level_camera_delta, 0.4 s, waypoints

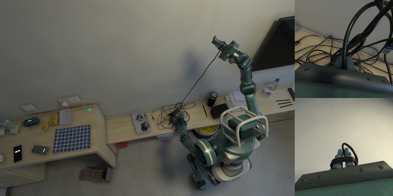R 329 825 840, -77 -32 55, 36 -93 -5, 9. L 154 1915 918, -37 41 83, 91 0 41, 7. Base. Camera 1998, -6 86 50, 100 7 0

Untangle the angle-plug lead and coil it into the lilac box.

R510495499501500499491 L499502499500500500493 B500500500
